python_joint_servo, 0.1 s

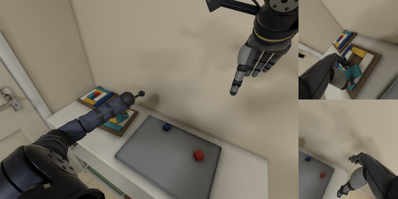R joints 114 9 -77 90 -103 100 -101, 506 55 1302, 0 0 -100, 100 0 0, 96, tips 15 -12 123, 21 106 124, 4 106 125, -13 107 122, -28 104 102. L joints 15 51 -15 94 15 -95 87, 485 530 893, 0 1 -100, -19 -98 -1, 31, tips 15 -23 124, 24 -69 126, 6 -69 125, -10 -43 56, -22 -42 51. Torso joints 770. Base. Camera 118 52 1492, 62 47 -63, 60 -80 0
right.servo_j([1.991, 0.153, -1.350, 1.570, -1.797, 1.752, -1.770])
right.gripper.move(0.096)
right.move_thumb(0.015, -0.012, 0.123)
right.move_index(0.021, 0.106, 0.124)
right.move_middle(0.004, 0.106, 0.125)
right.move_ring(-0.013, 0.107, 0.122)
right.move_little(-0.028, 0.104, 0.102)
left.servo_j([0.260, 0.889, -0.260, 1.632, 0.259, -1.656, 1.527])
left.gripper.move(0.031)
left.move_thumb(0.015, -0.023, 0.124)
left.move_index(0.024, -0.069, 0.126)
left.move_middle(0.006, -0.069, 0.125)
left.move_ring(-0.010, -0.043, 0.056)
left.move_little(-0.022, -0.042, 0.051)
torso.move(0.770)
base.move(0.000, 0.000, 0.000)

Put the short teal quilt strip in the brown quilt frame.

left.servo_j([0.366, 0.831, -0.279, 1.491, 0.199, -1.710, 1.576])
left.gripper.move(0.016)
left.move_thumb(0.016, -0.034, 0.122)
left.move_index(0.023, -0.062, 0.124)
left.move_middle(0.006, -0.066, 0.124)
left.move_ring(-0.011, -0.043, 0.056)
